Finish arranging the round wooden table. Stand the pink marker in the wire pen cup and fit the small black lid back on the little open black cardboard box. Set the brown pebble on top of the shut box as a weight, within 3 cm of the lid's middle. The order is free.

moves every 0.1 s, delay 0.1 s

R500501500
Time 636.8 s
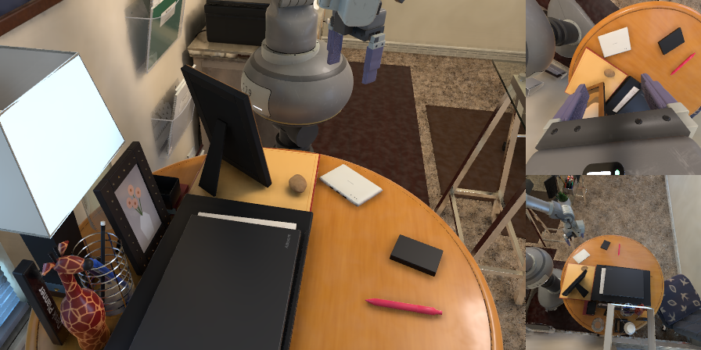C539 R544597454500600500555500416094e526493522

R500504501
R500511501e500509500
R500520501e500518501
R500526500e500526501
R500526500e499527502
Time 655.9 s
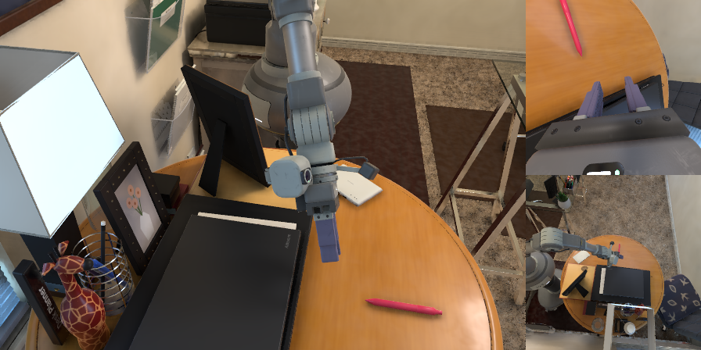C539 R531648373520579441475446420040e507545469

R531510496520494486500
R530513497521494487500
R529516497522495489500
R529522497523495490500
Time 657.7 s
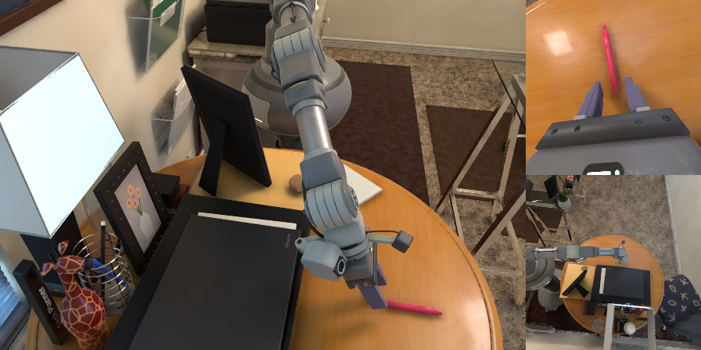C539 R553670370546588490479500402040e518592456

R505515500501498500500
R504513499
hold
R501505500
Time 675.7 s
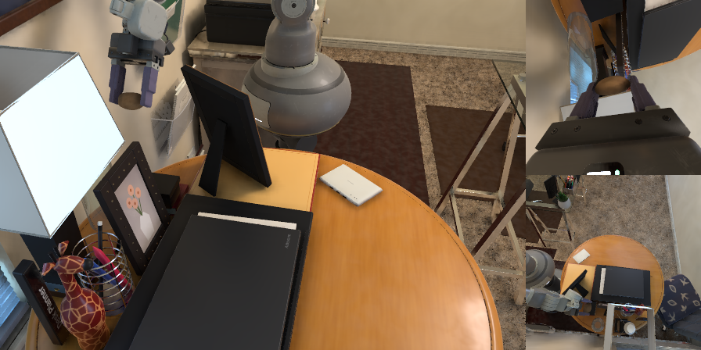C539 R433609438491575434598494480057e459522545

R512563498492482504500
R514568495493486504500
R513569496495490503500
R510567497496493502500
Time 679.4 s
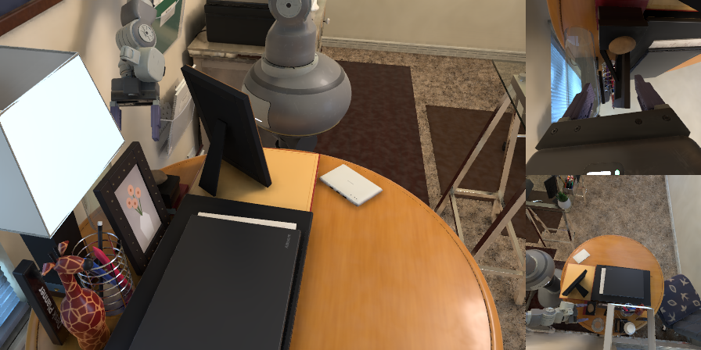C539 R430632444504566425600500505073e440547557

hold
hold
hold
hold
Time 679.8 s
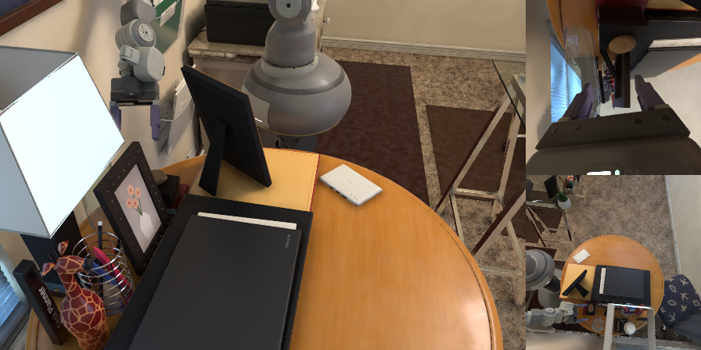C539 R430632444504566425600500506073e440547557

hold
hold
hold
hold
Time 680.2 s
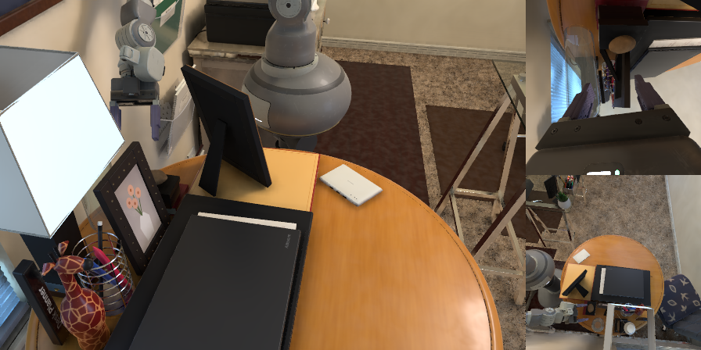C539 R430632444504566425600500506073e440547557

done
